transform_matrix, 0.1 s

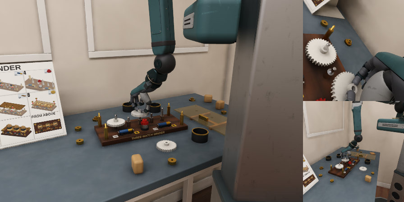R 334 336 71, 2 -3 -100, 62 78 -1, 5, tips 18 32 107, 18 60 108, 7 45 66. Base. Camera -489 266 385, 95 3 -31, 3 -100 1
matrix: -0.785 0.620 0.020 0.334 0.619 0.785 -0.031 0.336 -0.035 -0.012 -0.999 0.071; gripper: 0.005; thumb: 0.018 0.032 0.107; index: 0.018 0.060 0.108; middle: 0.007 0.045 0.066
base: 0.000 0.000 0.000

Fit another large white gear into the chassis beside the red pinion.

matrix: -0.786 0.618 0.019 0.334 0.618 0.786 -0.029 0.336 -0.033 -0.012 -0.999 0.066; gripper: 0.002; thumb: 0.018 0.033 0.106; index: 0.019 0.057 0.106
base: 0.000 0.000 -0.001
